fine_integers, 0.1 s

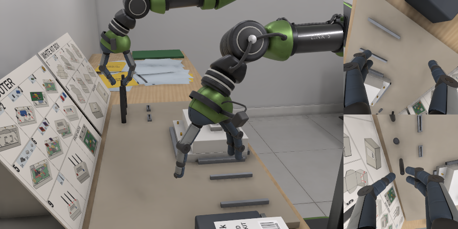R 701 -176 162, -2 0 -100, -99 10 2, 21, tips 0 -20 146, 12 18 147, -12 19 147. L 511 257 108, 0 0 -100, 91 42 0, 122, tips 0 70 145, 12 -69 146, -12 -69 146. Base. Camera 643 804 435, -10 -92 -38, -99 11 -1
70139,-17621,16168,20938,-23180,-258,2134,0,-2009,14593,1151,1813,14655,-1152,1857,14684,51078,25692,10846,16915,26469,-29,12228,0,7046,14532,1151,-6888,14648,-1152,-6895,14635,0,0,0

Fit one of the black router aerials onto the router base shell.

70133,-17544,15368,20936,-23179,-260,2092,0,-2001,14596,1151,1825,14650,-1152,1845,14726,51130,25673,10829,16916,26470,-30,12210,0,7020,14541,1152,-6883,14726,-1152,-6904,14627,6,4,1
